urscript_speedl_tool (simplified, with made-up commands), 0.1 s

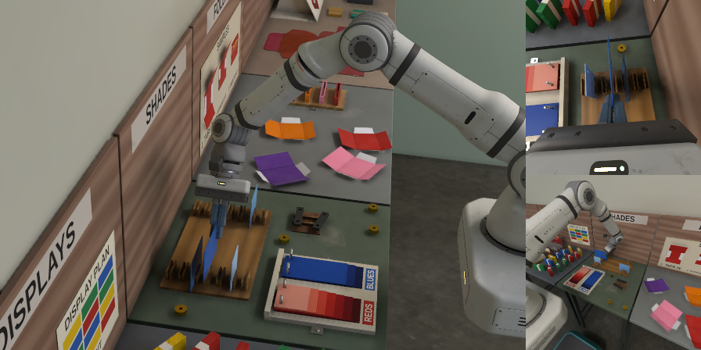R -50 971 1387, -10 84 -53, -98 -1 17, 2. Base. Camera 1067, 3 51 86, 100 -5 0

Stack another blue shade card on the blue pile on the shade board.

speedl(in_tool([0.050, -0.046, -0.081, 0.11, 0.26, 0.42]), a=5)
rq_move(255)
set_base([0.000, 0.000, 0.00])
